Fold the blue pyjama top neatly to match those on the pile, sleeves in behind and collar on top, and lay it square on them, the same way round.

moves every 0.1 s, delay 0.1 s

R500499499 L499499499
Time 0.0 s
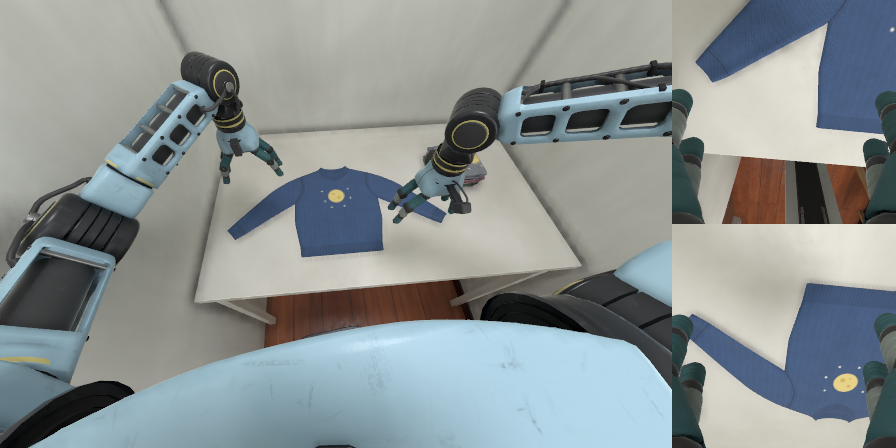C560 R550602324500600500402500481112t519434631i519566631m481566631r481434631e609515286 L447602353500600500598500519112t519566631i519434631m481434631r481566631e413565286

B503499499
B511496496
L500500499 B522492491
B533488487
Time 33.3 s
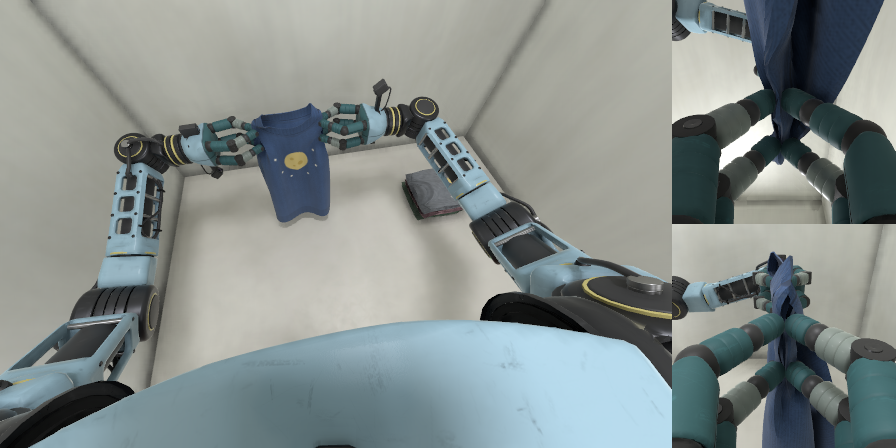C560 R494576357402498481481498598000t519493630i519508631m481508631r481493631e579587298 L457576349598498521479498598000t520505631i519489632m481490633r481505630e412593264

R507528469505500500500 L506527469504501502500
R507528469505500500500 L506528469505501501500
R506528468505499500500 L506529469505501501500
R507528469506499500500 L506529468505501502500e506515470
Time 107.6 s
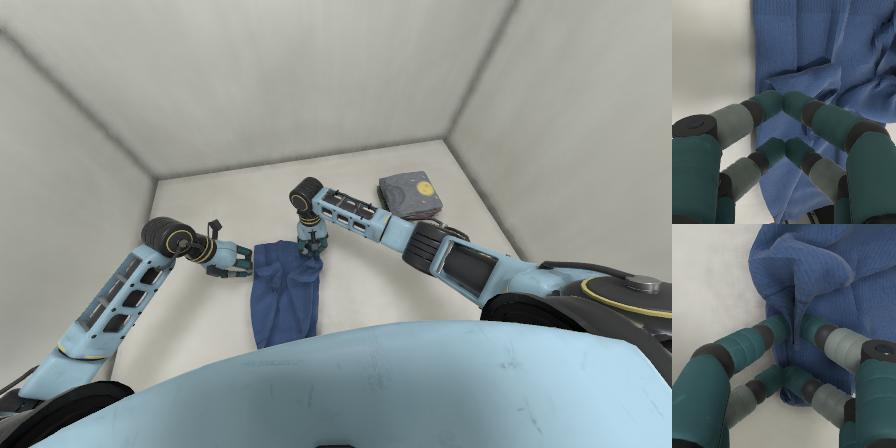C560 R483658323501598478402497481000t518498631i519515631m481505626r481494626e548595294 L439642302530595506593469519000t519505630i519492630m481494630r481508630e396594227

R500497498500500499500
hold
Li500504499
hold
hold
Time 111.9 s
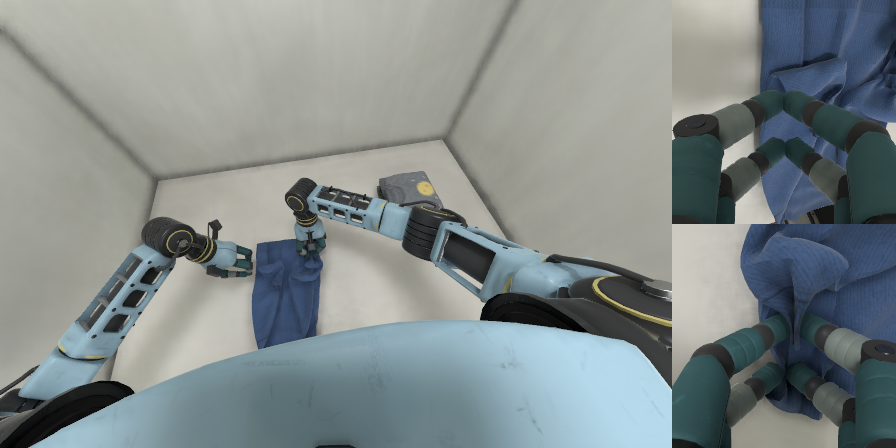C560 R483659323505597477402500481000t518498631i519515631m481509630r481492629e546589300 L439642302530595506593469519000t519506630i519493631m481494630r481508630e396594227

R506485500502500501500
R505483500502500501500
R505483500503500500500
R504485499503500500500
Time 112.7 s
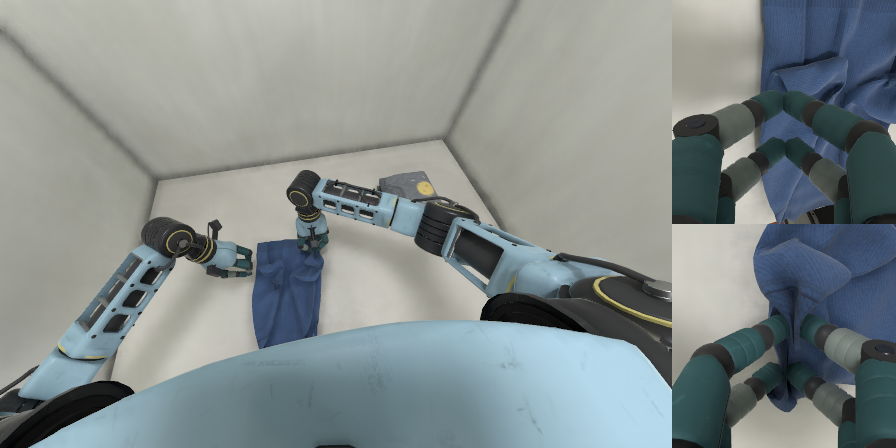C560 R485651323504598483402500481000t518498631i519515631m481509630r481492629e553589302 L439642302530595506593469519000t519506630i519493631m481494630r481508630e396594227

R487496497506499496500
R482497497506499494500
R481498497505499492500
R481499497504499492500
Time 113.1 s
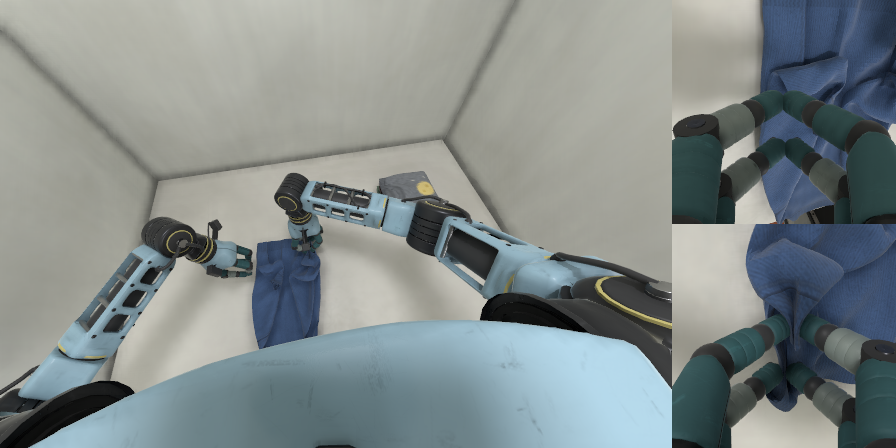C560 R480650323509599489402507479000t518498631i519515631m481509630r481492629e548588302 L439642302530595506593469519000t519506630i519493631m481494630r481508630e396594227

R483500497503499493500
R485502498503499494500
R486505498502499495500
R487508498502499495500
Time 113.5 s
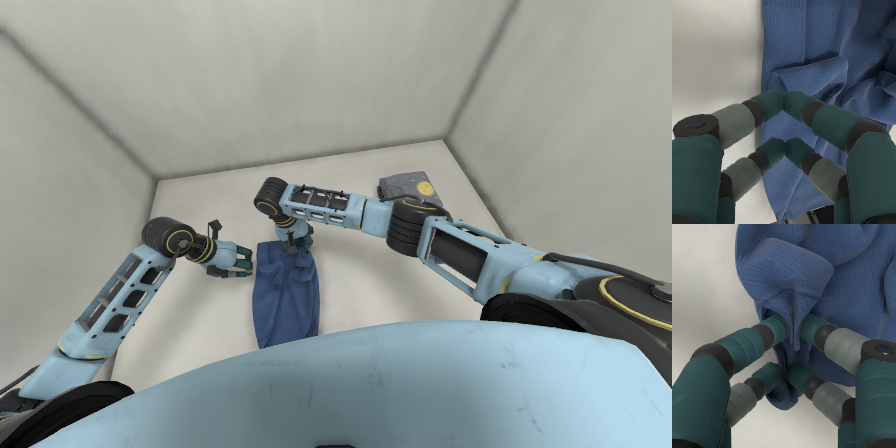C560 R474650322518598493404516479000t518498631i519514631m481509630r481492629e537585301 L439642302530595506593469519000t519506630i519493631m481494630r481508630e396594227

R488510498502500495500
R490511498502500496500
R492510498501500497500
R494509498501499498500
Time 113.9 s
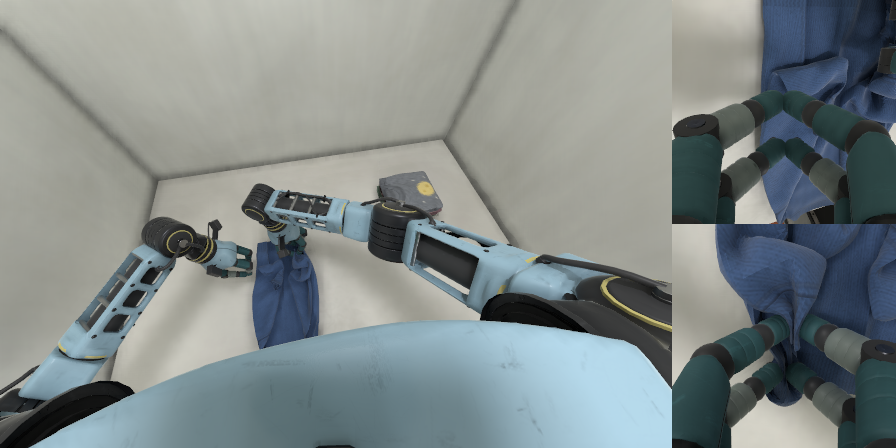C560 R470654322523597494405522479000t518498632i519514631m481509630r481492630e528583298 L439642302530595506593469519000t519506630i519493631m481494630r481508630e396594227

R496506499501499498500
R498504499
hold
hold
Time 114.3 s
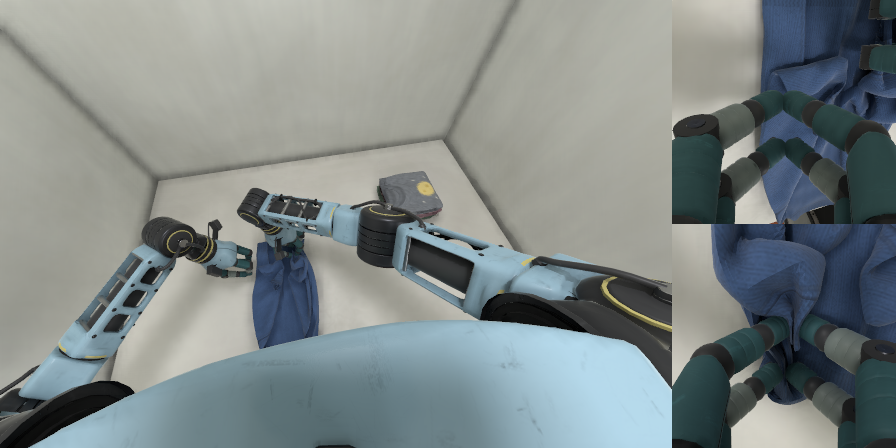C560 R469656322526596495405524478000t518498632i519514631m481509630r481492630e522581295 L439642302530595506593469519000t519506630i519493631m481494630r481508630e396594227

hold
R503500499500500501500
R505501500
R507502500500501502500
R508503501500501503500
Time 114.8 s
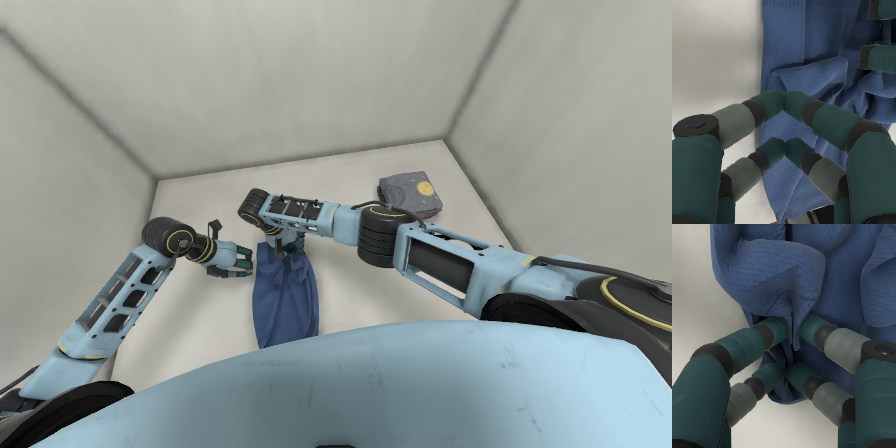C560 R469657322525597495405524478000t518498632i519514631m481509630r481492630e523582295 L439642302530595506593469519000t519506630i519493631m481494630r481508630e396594227

R508503501
R507503500499500502500
hold
hold
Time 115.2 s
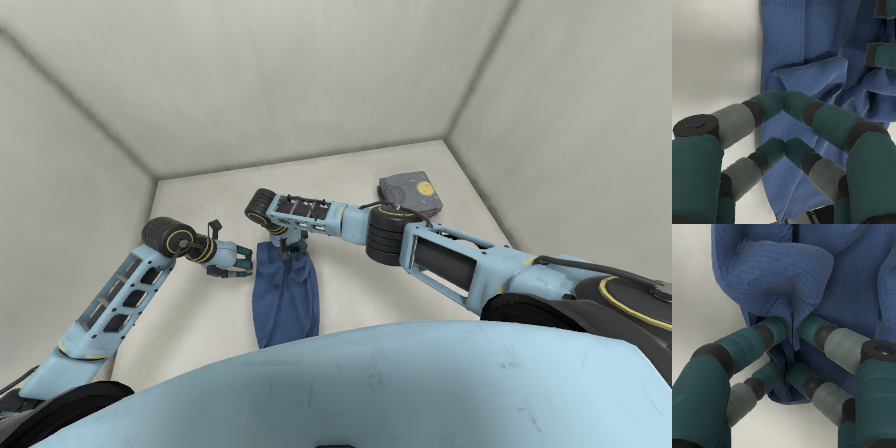C560 R471658323523597495405521479000t518498632i519514631m481509630r481492630e527584297 L439642302530595506593469519000t519506630i519493631m481494630r481508630e396594227

hold
Rm500508502r500492502
Rm500510502r500490502
Rm500509501
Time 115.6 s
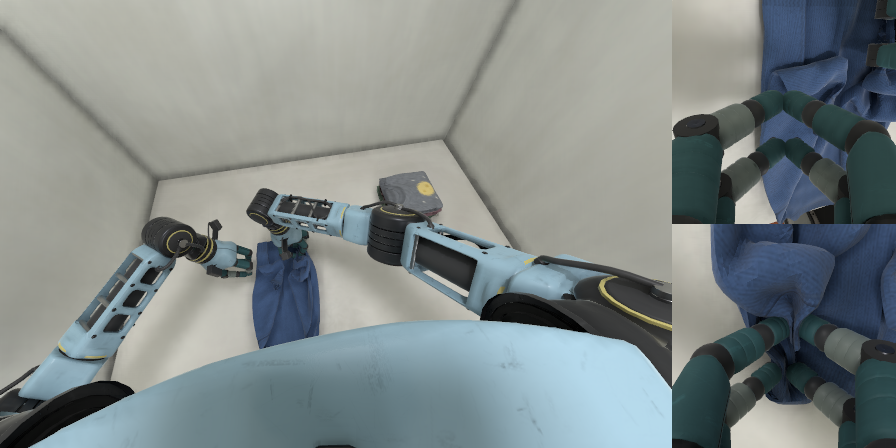C560 R471658322522597494405521479000t518498632i519514631m481511630r481489630e527584297 L439642302530595506593469519000t519506630i519493631m481494630r481508630e396594227

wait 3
Li500503498
hold
hold
Li500503499
hold
R502498500500500501500
R502496500501500502500
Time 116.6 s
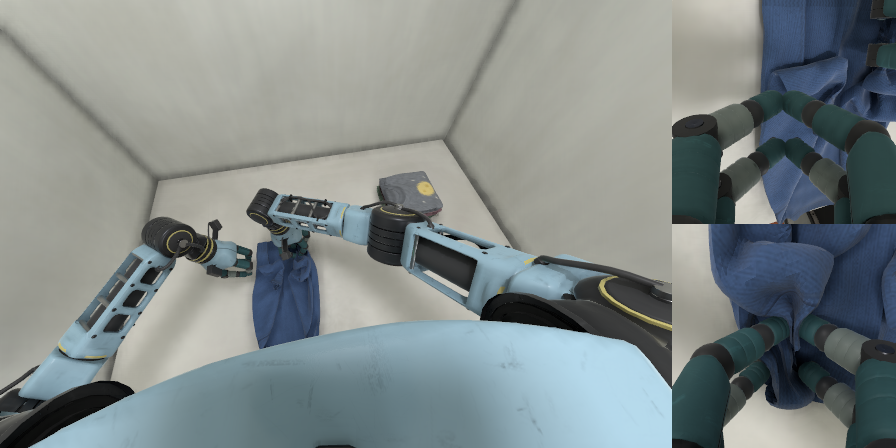C560 R471658322522597494405521479000t518498632i519514631m481518631r481482631e527584297 L439642302530595506593469519000t519506630i519492630m481494630r481508630e396594227

R502493499501500503500
R501490499502500504500
R501488499502501505500
R501487499502501505500
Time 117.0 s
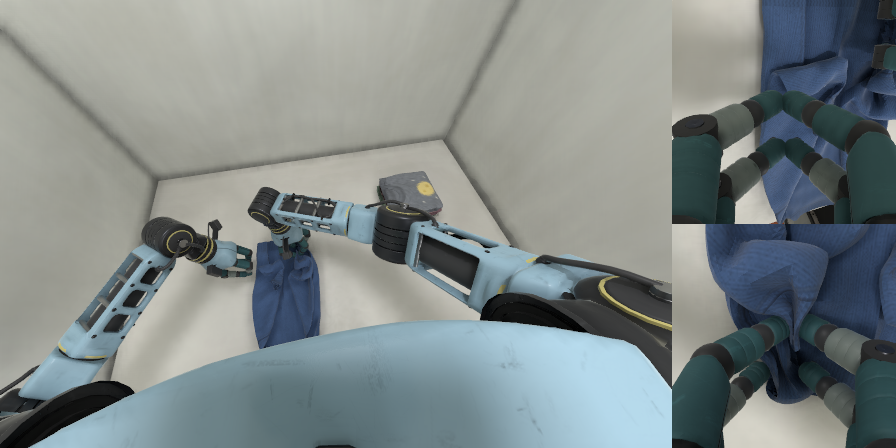C560 R472656323519598495404518479000t518498632i519514631m481518631r481482631e531585298 L439642302530595506593469519000t519506630i519492631m481494630r481508630e396594227

R501486500502501506500
R500485500502500506500
R500485500503500506500
R500485501503500506500t500530478
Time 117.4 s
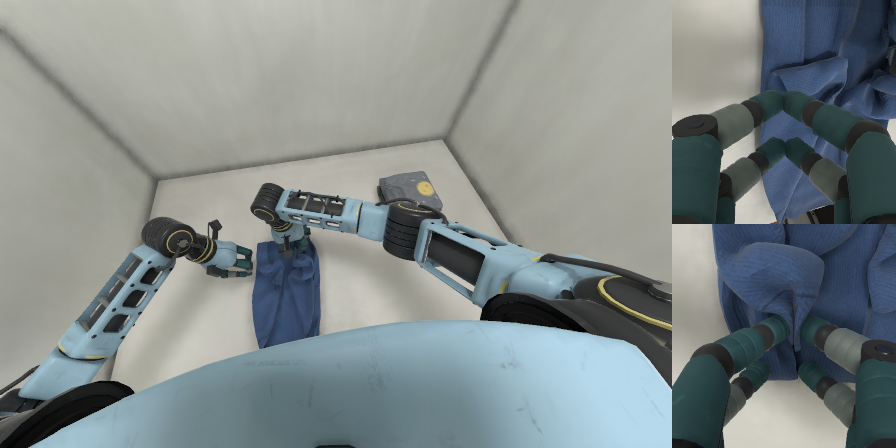C560 R471651323512599498403511480000t518498631i519514631m481518631r481482631e537586300 L439642302530595506593469519000t519506630i519492631m481494630r481508630e396594227

R499485502504500506500e513497507
R498484503504500506500
R497484505504500506500
R495485505504499506500
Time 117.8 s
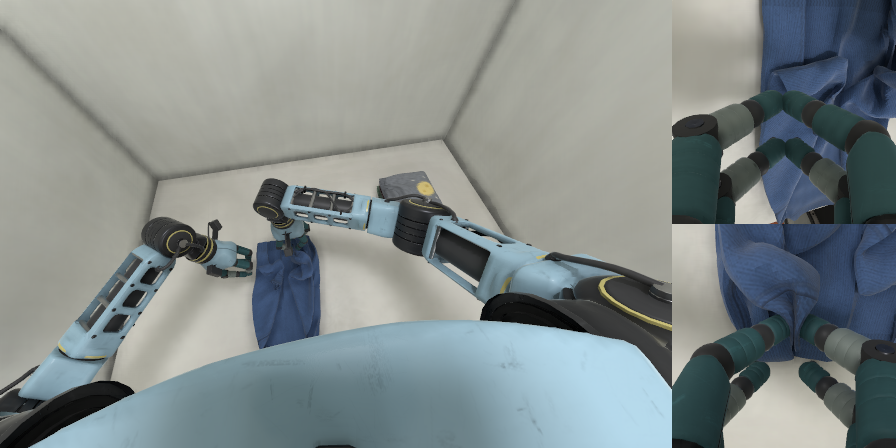C560 R470647324506600502402506480000t518498631i519514631m481518631r481482631e541585302 L439642302530595506593469519000t519506630i519492631m481494630r481508630e396594227

R494485507505499507500
R494485508506499507500 Li500504498
R493485509506500507500
R493485510506500506500 Lt500498499
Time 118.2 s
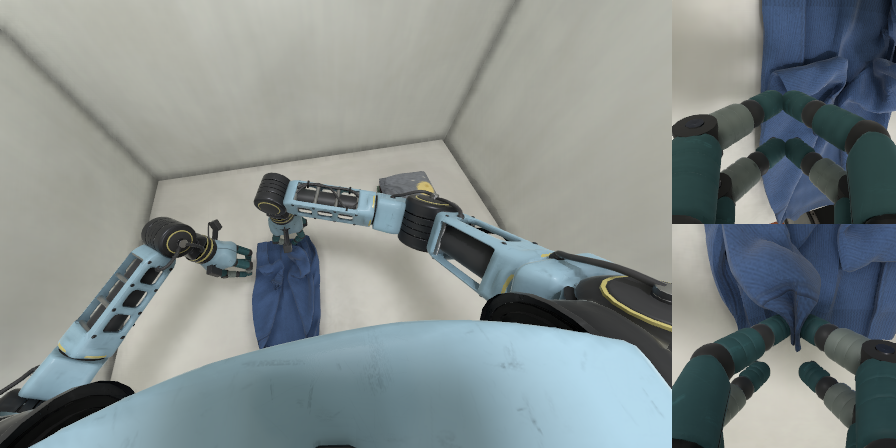C560 R468642326498600508402500480000t518498631i519514631m481518631r481482631e544585304 L439642302530595506593469519000t519506630i519492630m481494630r481508630e396594227

R493487509505500506500 Li500504499
R494489507504500505500
R496492505503500504500
hold
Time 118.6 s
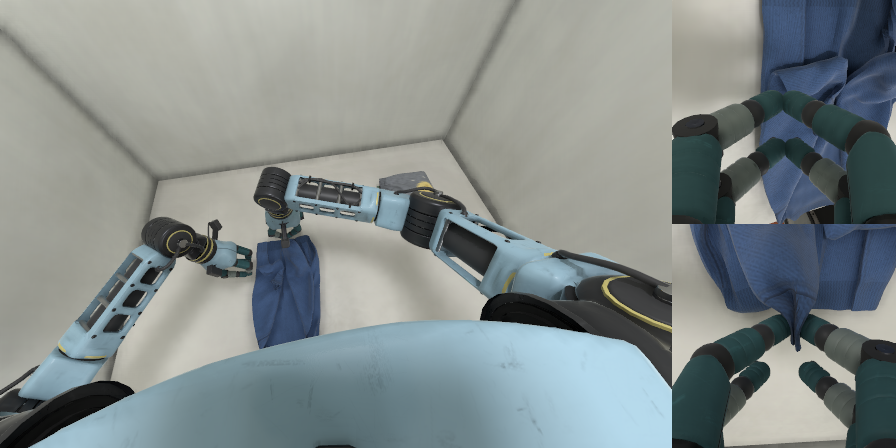C560 R465637330491599514402494479000t518498631i519515631m481518631r481482631e545584305 L439642302530595506593469519000t519506630i519493631m481494630r481508630e396594227

R500498501502500501500
hold
R501499499
hold
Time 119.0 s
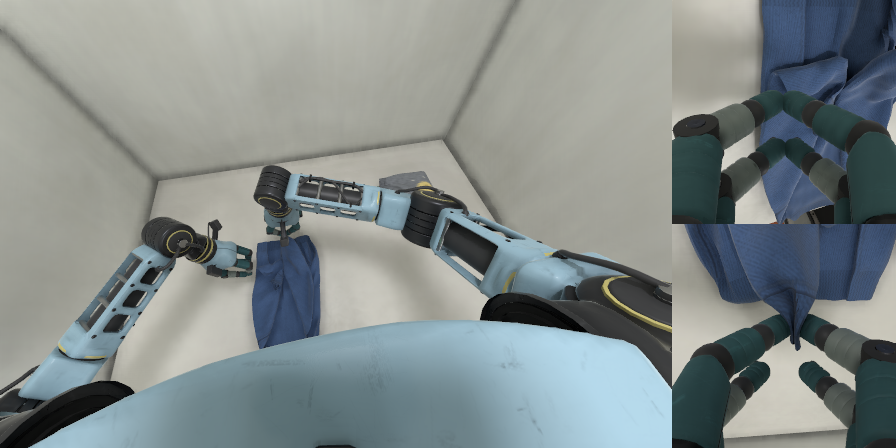C560 R464636331490598516402493479000t518498631i519515631m481518631r481482631e545584305 L439642302530595506593469519000t519506630i519493631m481494630r481508630e396594227

hold
R503500498499500500500 L502499501
R505501497498500500500 L502499502
R508502496497500499500 L504500506
R512503494496500499500 L505500509500500499500
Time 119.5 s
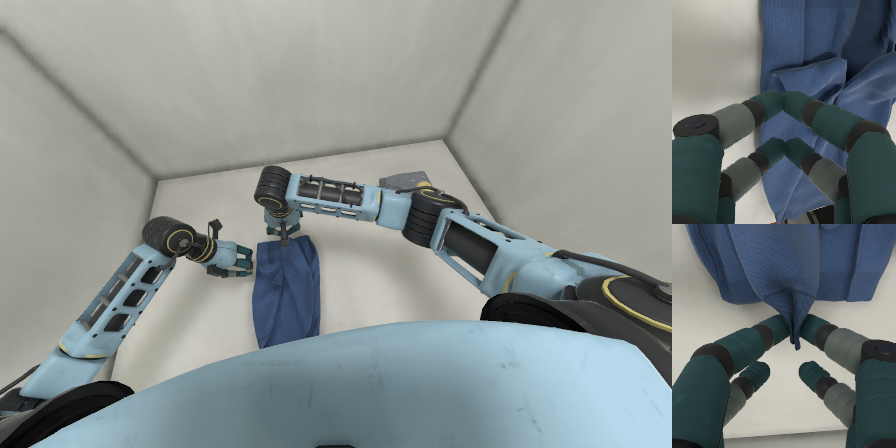C560 R465636330490598515402493479000t518498631i519515631m481518631r481482631e545584305 L439642303530595506593469519000t519506630i519493631m481494630r481508630e396595228

R516504492494500498500 L507500513
R519506490492500498500 L507500515e510508515
R520507489491500498500 L508500517501500499500i500503498
R521509490491500498500 L509501517
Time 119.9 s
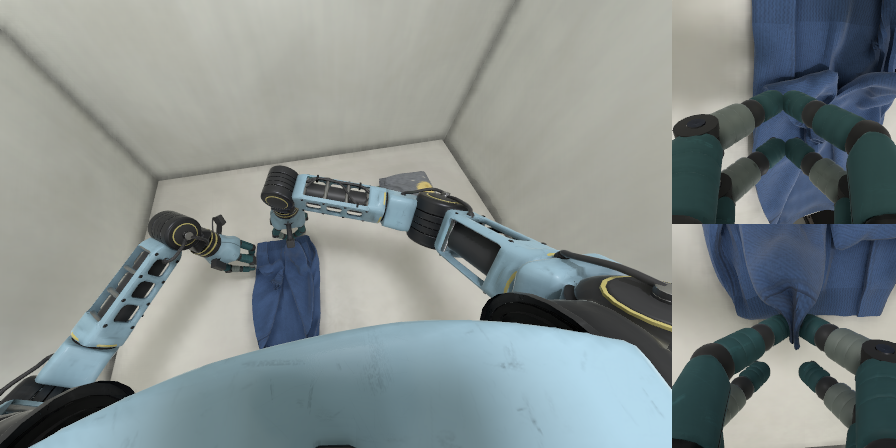C560 R469638328491599509402493480000t518498631i519515631m481518631r481482631e549585305 L441642307531595506593468519000t519506630i519493631m481494630r481508630e398596231

R520510490492500498500 L510501517501500498500
R519510491492500498500 L509502516
R517511493493500498500 L509502514
R516511495493500498500 L509502513
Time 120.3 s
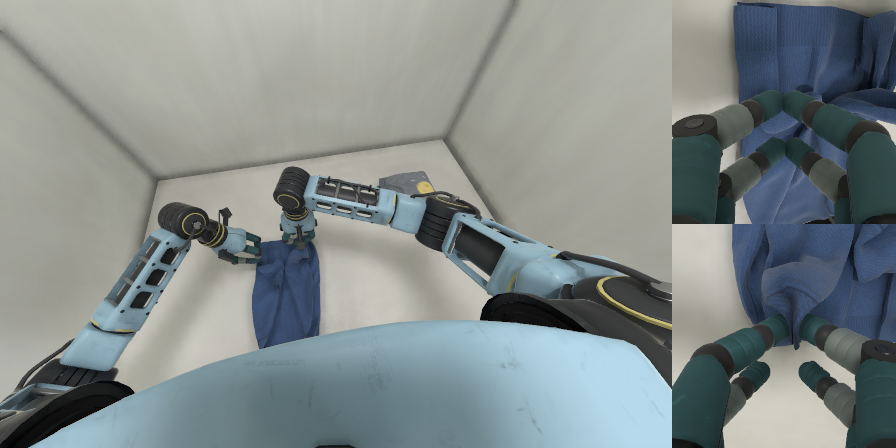C560 R476641324494600499402494480000t518498631i519515631m481518631r481482631e553587304 L443643313533594506592467519000t519506630i519492630m481494630r481508630e401598237

R513512496493500498500 L510503511
R512512498493500498500 L509503510
R510513500494500498500 L509505509
R508513501494500498500 L509506507
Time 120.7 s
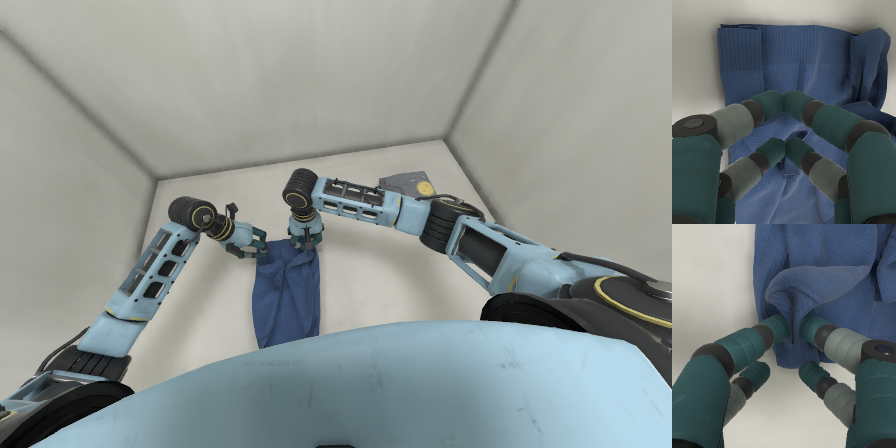C560 R480645323496600491402494481000t518498631i519515631m481518631r481482631e555588303 L446644317533594506592466519000t519506630i519492630m481494630r481508630e404599241

R507514501495500498500 L509510506
R506515501495500497500 L509513506
R506516501496499497500 L509517506
R505516502496499497500 L509519505
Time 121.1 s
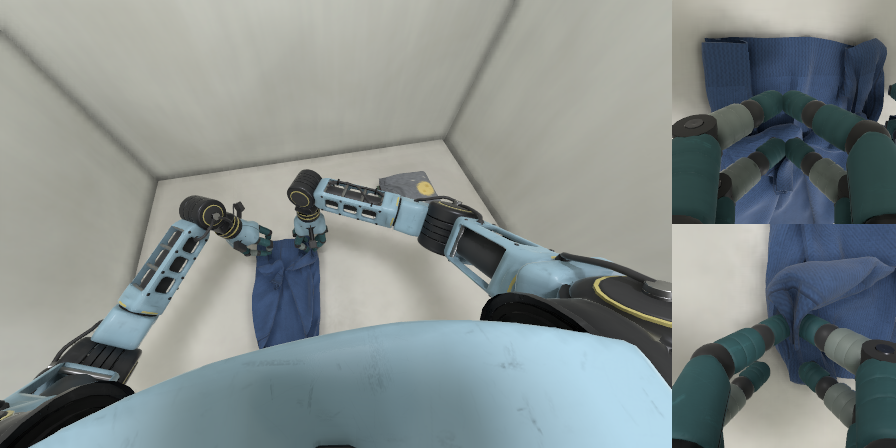C560 R483650323499599484402496481000t518498631i519515631m481518631r481482631e554588302 L449647320533594506592466519000t519506630i519492630m481494630r481508630e406600243

R504516503497499497500 L508522504
R503516503497500497500 L508523503
R502515502498500498500 L507521502e511505502
R502513501499500498500 L506517501
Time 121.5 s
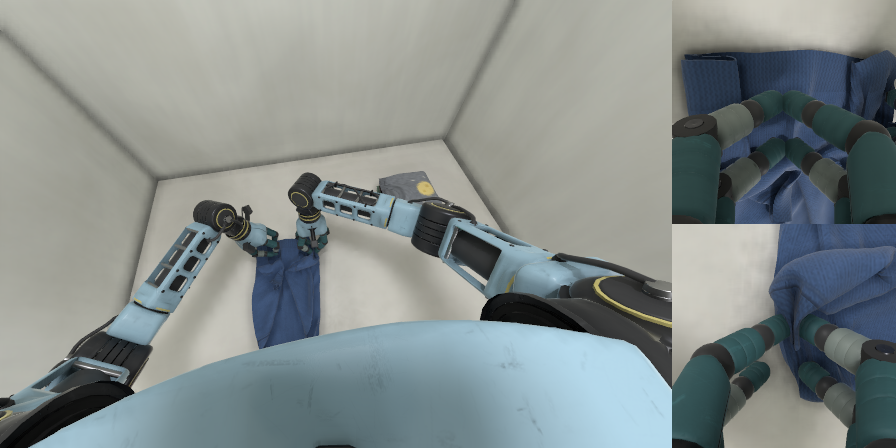C560 R484656324502598480402498480000t518498631i519515631m481518631r481482631e550589302 L452655322533594506592466519000t519506630i519492630m481494630r481508630e409601245

R502509501499500499500 L504512500
R501506500 L503508500
R501503500
Lt500487493i500520489m500521488r500480488
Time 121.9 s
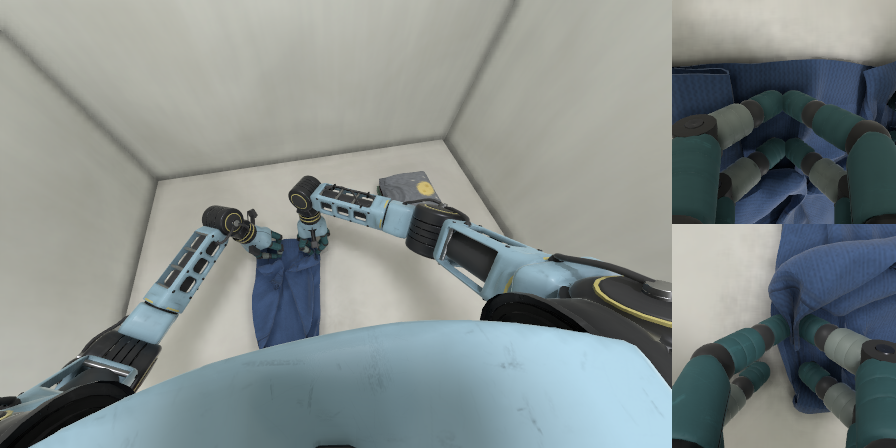C560 R484660325504597478402500481000t518498631i519514631m481518631r481482631e548589301 L453660322533594507592466519000t519506630i519492630m481494630r481508630e412603246

Rr500500499 Lt500476485i500535474m500535473r500466474
L501500500500500499500t500471479i500541464m500541463r500460464
Lt500472480r500460465
hold
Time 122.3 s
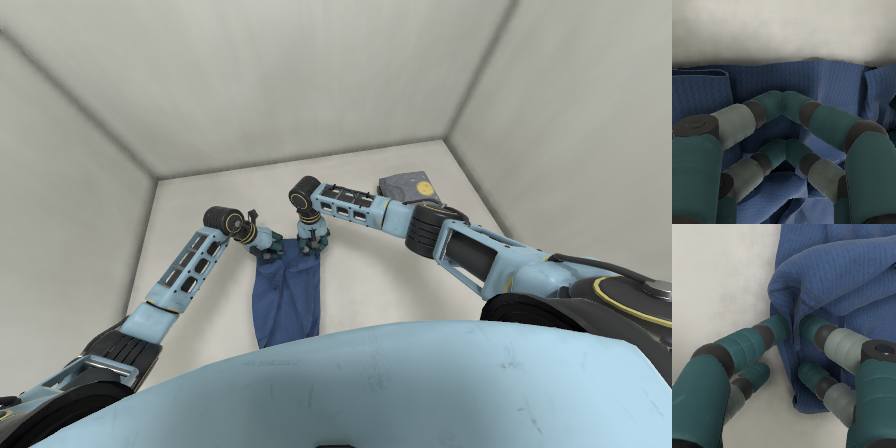C560 R484660325504597478402500481000t518498631i519515631m481518630r481482631e547589301 L453660322533594507592466519000t519503629i519494630m481497630r481506629e412603246

Lm500540464
hold
R503500500r500500501 Li500541465
R505500500 Lt500472480m500541463r500459465
R508501501
R511501501 Li500542464
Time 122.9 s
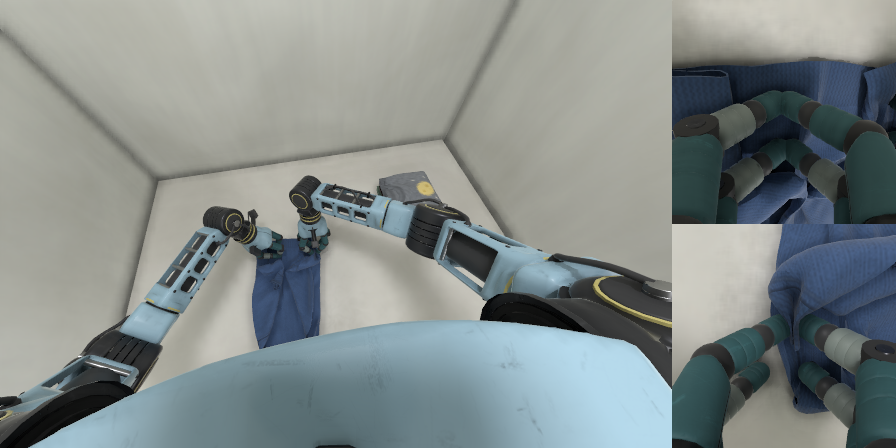C560 R485660325504597478402499480000t518498631i519514631m481518631r481482631e548589301 L453660322534594507592466519000t519503629i519494630m481497630r481506630e412603246

R514501502r500499500 Lt500472481i500542464
R515501503r500497500
R516501503r500496500
R516501503r500496501 Lt500472480
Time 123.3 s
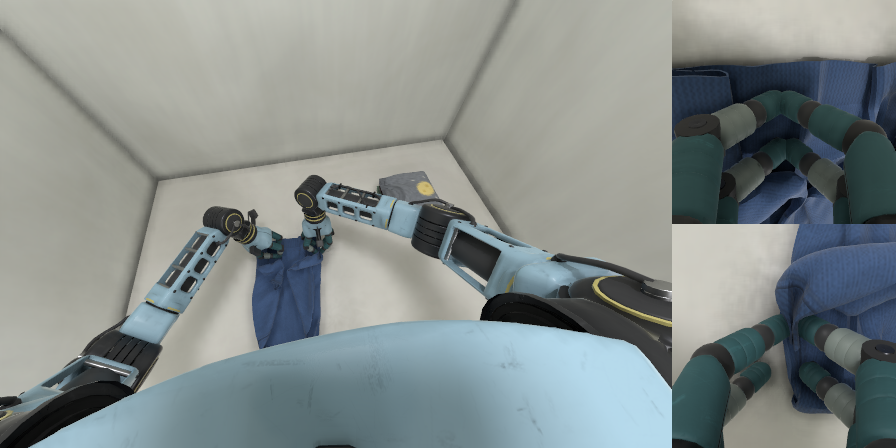C560 R488660326504598478402499480000t518498631i519515631m481519631r481482631e551589301 L453660322534594507592466519000t519503629i519494630m481497630r481506630e412603246

R516501503 Li500542463
R516501503
R515501503r500500501
R512501502r500501500
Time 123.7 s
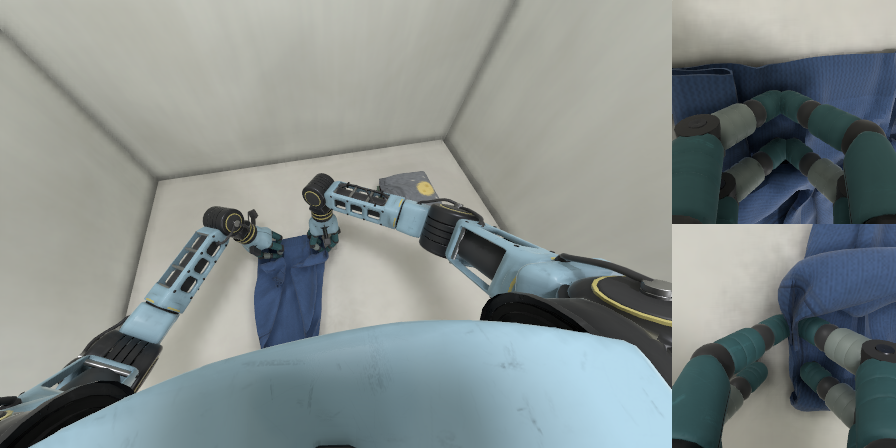C560 R493660327504598478402499480000t518498631i519515631m481519631r481480631e556589302 L453660322534594507592465519000t519503629i519494630m481497630r481506630e412603246

R509501501r500502500
R506501500r500502500
hold
R503501499
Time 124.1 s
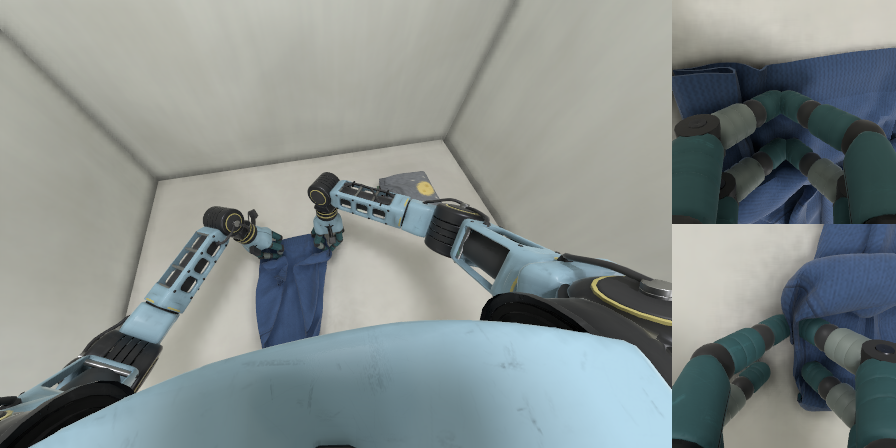C560 R496660328504598478402499480000t518498631i519515631m481521631r481483631e558589302 L453660322534594507592466519000t519503629i519494630m481497630r481506630e412603246

Rr500499500
hold
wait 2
R501498499
R501495499
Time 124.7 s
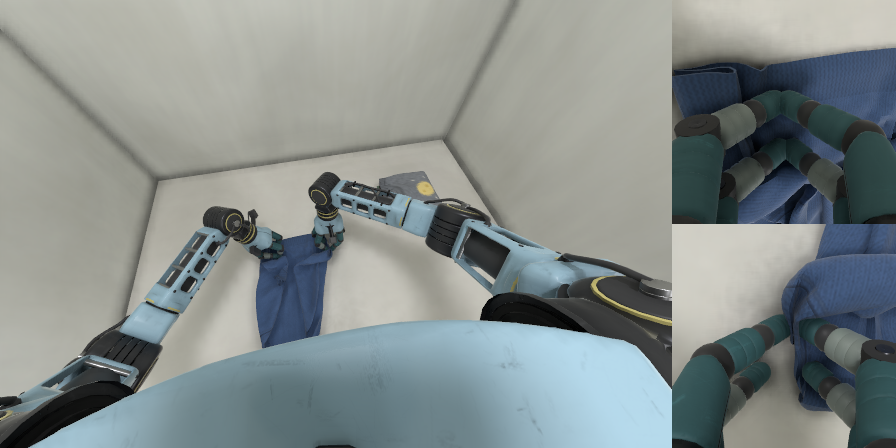C560 R496660328504598478402499480000t518498631i519515631m481521631r481482631e558589302 L453660322534594507592466519000t519503629i519494630m481497630r481506630e412603246

R500493499
R498493498
R496495497 L500500499
R493497497
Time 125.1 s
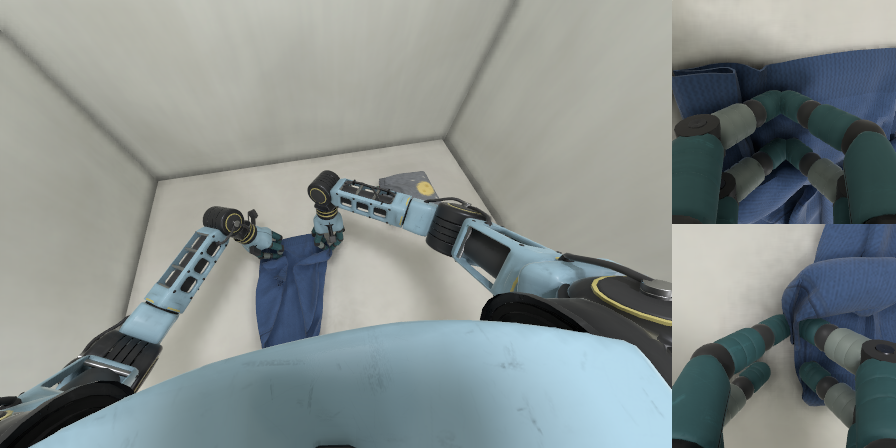C560 R496658328504597478402500481000t518498631i519515631m481519631r481482631e558589302 L453660322534594507592466519000t519503629i519494630m481497630r481506630e412603245

R492498496
R492499496
R494502497
R496504497499500500500
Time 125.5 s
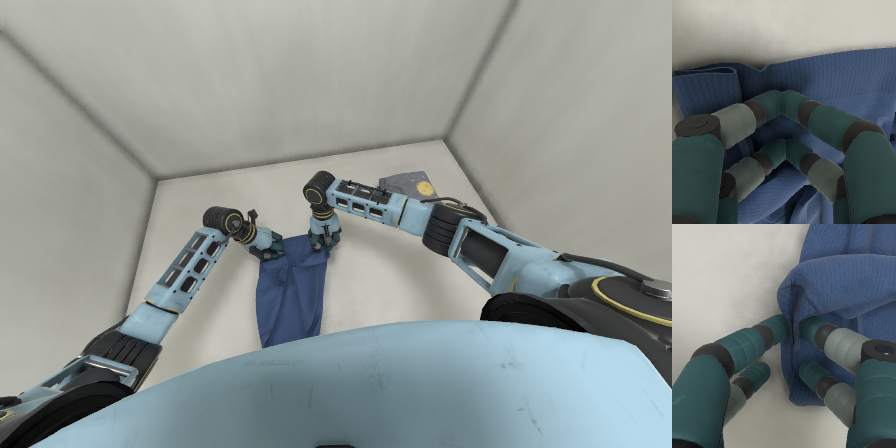C560 R493657327504597478402500481000t518498631i519515631m481519631r481482631e556589302 L453660322534594507592466519000t519503629i519494630m481497630r481506630e412603246

R498506498
R499507498
R500506499499500500500
hold
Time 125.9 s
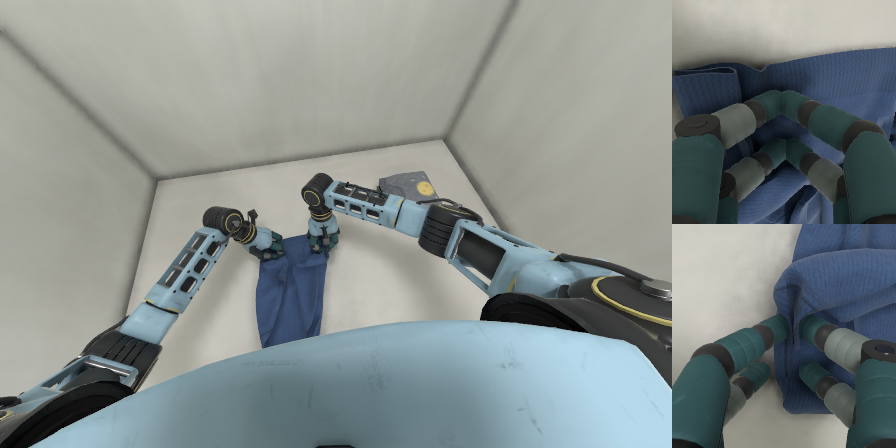C560 R492660326504597477402500481000t518498631i519515631m481518631r481482631e554589301 L453660322534594507592466519000t519503629i519494630m481497630r481506630e412603246

hold
Rr500499500
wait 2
Rm500487497r500501500
Rr500514496
R501501499m500487497r500514497
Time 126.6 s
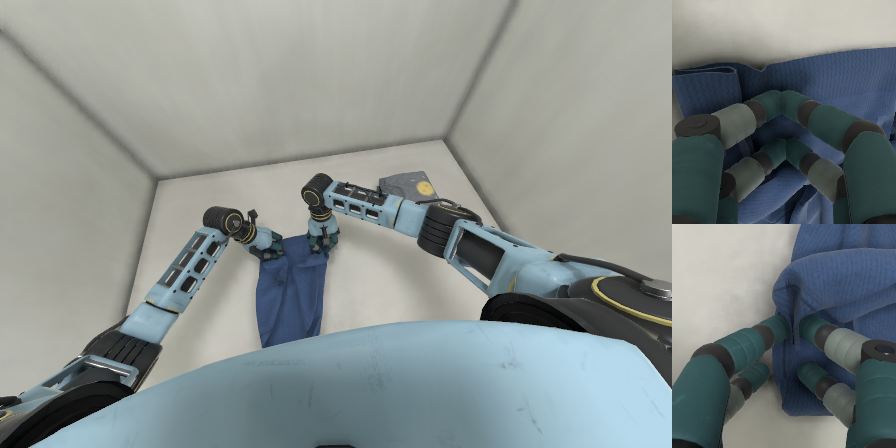C560 R492660327504597476402499481000t518498631i519515631m481516630r481482631e554589302 L453660322534594507592466519000t519503629i519494630m481497630r481506630e412603246

Rm500491497
Rm500494498r500506498
Rr500508497
Rr500509497
hold
Rm500494498
Rr500510496
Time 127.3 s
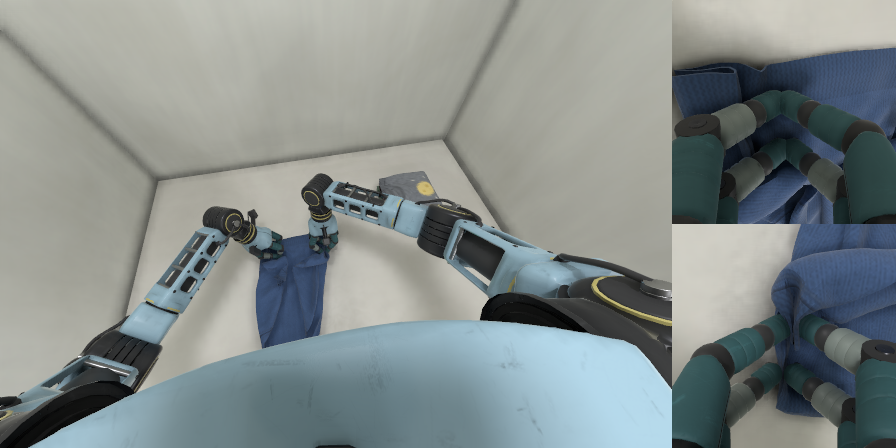C560 R492660326504597476402499481000t518498631i519515631m481508629r481492630e554590301 L453660322534594507592466519000t519503629i519494630m481497630r481506630e412603246

Rr500511496
hold
Rr500512496
Rr500512495
Rr500512495
Rr500512495
Rr500513495
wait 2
R500500499 L500498499
R500498499 L500495499
R500495499501500500500 L499490499
R500492499 L498486499
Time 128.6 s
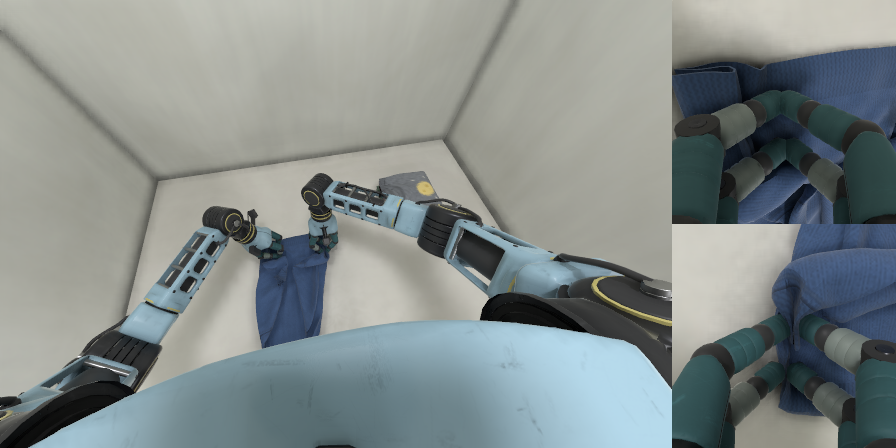C560 R492660326504597476402499481000t518498631i519515631m481509630r481493631e554589301 L453660322534594507592466519000t519503629i519494630m481497630r481506630e412603246

R499489499502500500500 L497483498
R499487498502500500500 L496482498
R498486498503500501500 L495482497
R497487498 L493483495
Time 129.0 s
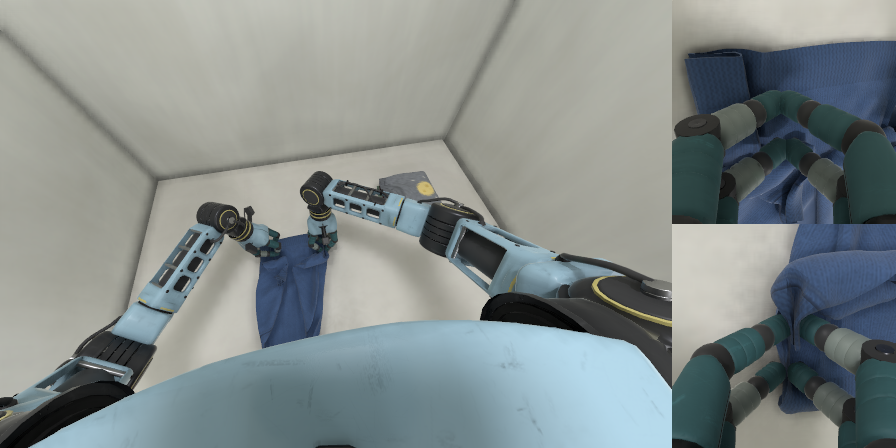C560 R491657326504598478402500481000t518498631i519515631m481510630r481494631e555589302 L452655322534594507592466519000t519503629i519494630m481497630r481506630e410602245

R495489498503499500500 L491484493t500474482i500539467m500537467r500462468
R492491498503499499500e495495504 L490486490500500499500t500480487i500533476m500531476r500468477
R488492497505499497500 L488486487t500486491i500525483m500523483r500476484
R485493496505499496500 L486487485500500498500t500492495i500516490m500515490r500485491e490497485
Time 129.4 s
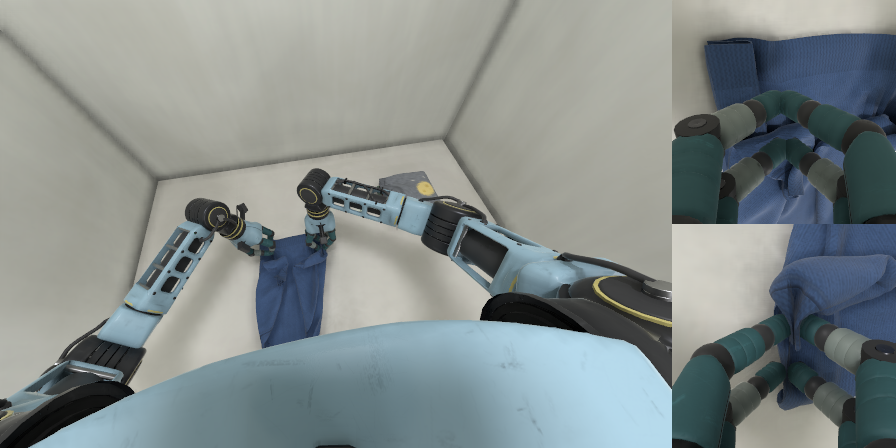C560 R490653326504598482402500480000t518498631i519515631m481510630r481494631e556588302 L449649320534594507592465519000t519503629i519494630m481497630r481506630e407600243

R482494496506499494500 L484488482500500498500t500498499i500506497m500505497r500495497
R481496495506499493500 L483488480500500498500t500501500i500501499m500501499r500499499
R481497496505499493500 L481490478501500498500m500501499r500499499
R482499496504499493500 L480491476500501498500
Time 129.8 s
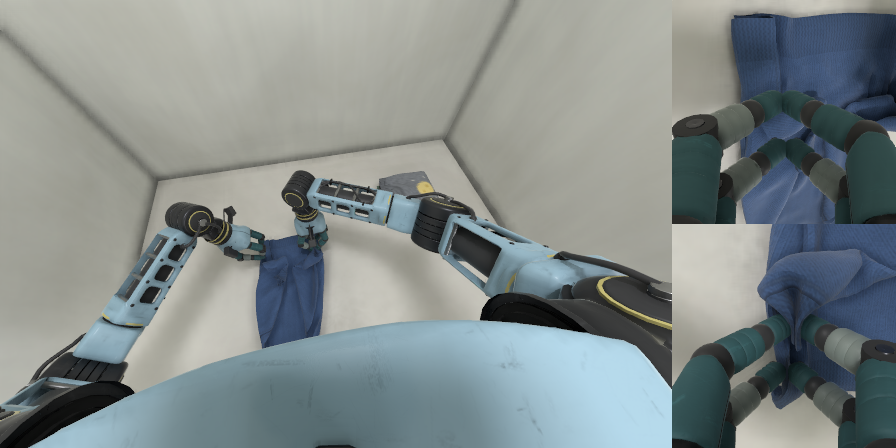C560 R484651325510599488403508479000t518498631i519514631m481510630r481494631e549586303 L444645315536593508591463519000t519505630i519493630m481495630r481508630e402599237

R483501497503499494500 L480493476500501497500
R485503496502499494500 L482494477
R486505497502499495500 L486496482500500498500
R487507498502499495500 L491497487
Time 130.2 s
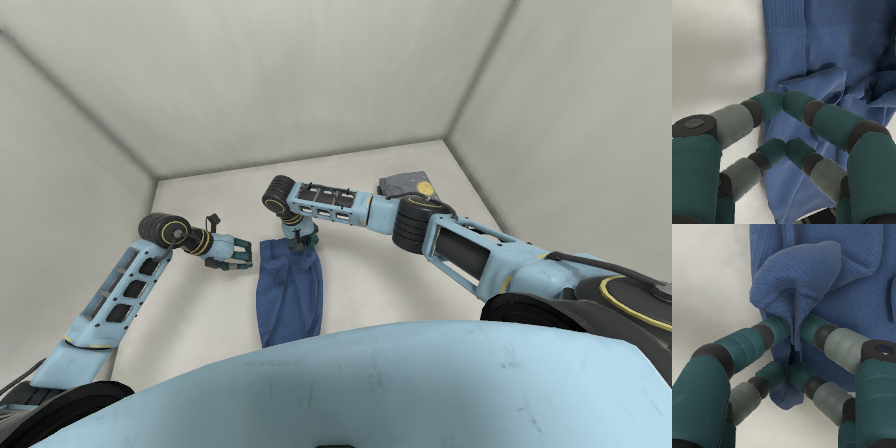C560 R478652324519598491404517478000t518498631i519514631m481510630r481494631e537584302 L437642306539592508590460518000t519506630i519492630m481495630r481508630e396594227

R487509498501499495500 L495499493500500499500t500502501i500499501m500497501r500502501
R488510498501500496500
R490510497501500497500 Li500500501m500498501
R493509498501500497500 Lt500500501i500502500m500500501r500500501
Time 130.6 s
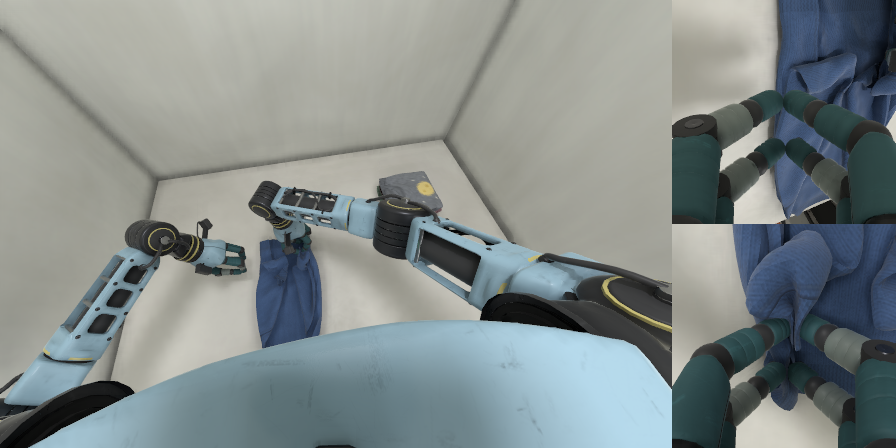C560 R474654324525597492405523478000t518498632i519514631m481510630r481494631e529582299 L434642304540591508590459518000t519507630i519491631m481493631r481509630e395593225

R496507498 Lt500499500m500501500r500499500
R498504499501499499500 Lt500502500i500499500m500499500r500502500
R499502499 Lt500490494i500517491m500517491r500484491
Lt500478486i500533477m500532477r500468478
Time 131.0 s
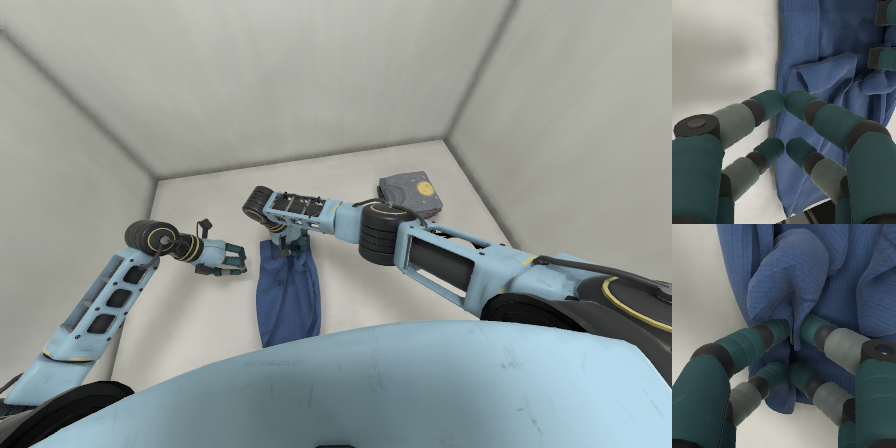C560 R472657324528596493406525478000t518498632i519514631m481510630r481494631e523581296 L435642304540591508589459518000t519508631i519492631m481493631r481510631e395593225

Lt500472480i500539464m500539465r500461466
Lt500478485i500533473m500532474r500468475
Lt500485490i500525481m500524482r500476483
Lt499491495i500517489m500516489r500484490
Lt499497498i500507495m500506495r500494496
Lt500503501i500498500m500497500r500503500
L502499499t500503501i500498500
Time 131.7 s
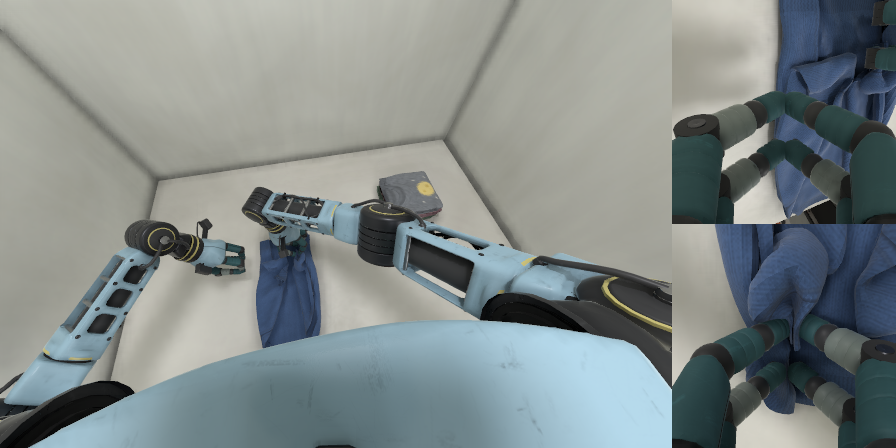C560 R471658324527596494406525477000t518498632i519514631m481510630r481494631e522581296 L435642304540591508589459518000t518507629i519495629m481495629r481507628e395593225

hold
Lt500496498i500507496m500508496r500492497
Lt500483491i500524484m500525484r500475485
Lt500474482i500535469m500536469r500464470
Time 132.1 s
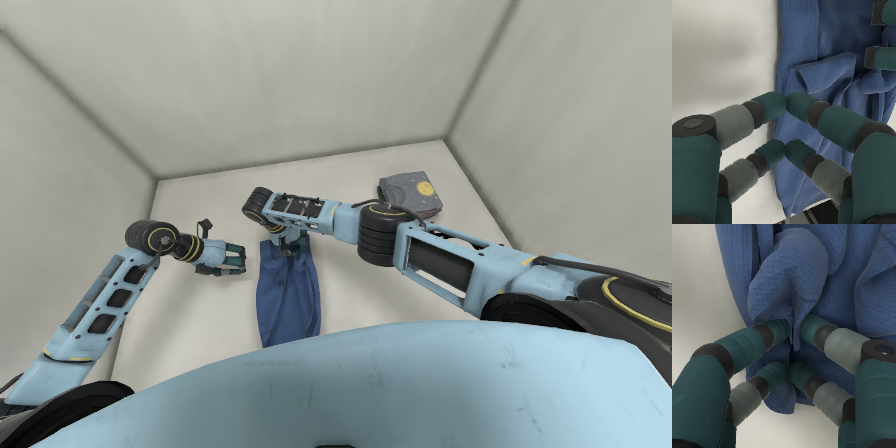C560 R471658324527596494406525478000t518498632i519514631m481510630r481494631e522581296 L435642304540591508589459518000t519507629i519495628m481495628r481507628e395593225

Lt500480487i500529477m500530477r500470477
Lt500487492i500521485m500521485r500478485
Lt500493496i500513492m500513492r500487492
Lt500499499i500503498m500504497r500496497
Lt500505502i500495502m500496501r500504501
Li500495502m500496502r500504502
Lr500503501
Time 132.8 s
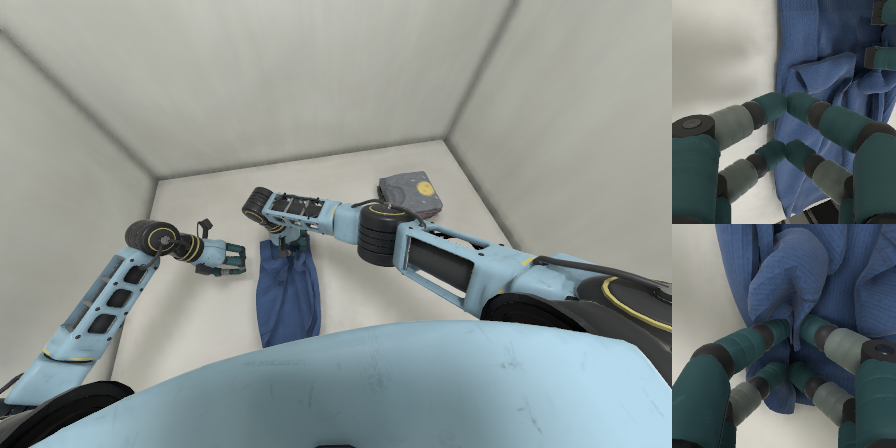C560 R471658324527596494406525478000t518498632i519514631m481510630r481494631e522581296 L435642304540591508589459518001t519510629i519493628m481493628r481509628e395593225

Lt500490496i500514493m500514493r500486493
Lt500477487i500530478m500530478r500470479
Lt500473481i500536468m500536467r500464469
Lt500480486i500528477m500529476r500471477
